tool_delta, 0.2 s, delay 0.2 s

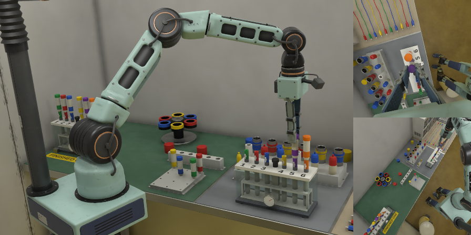R 306 533 1334, 2 100 -1, -53 0 -85, 19. Base. Camera 1640, -2 32 95, 100 7 0

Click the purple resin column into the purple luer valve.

R500500524499500500481 B500500500
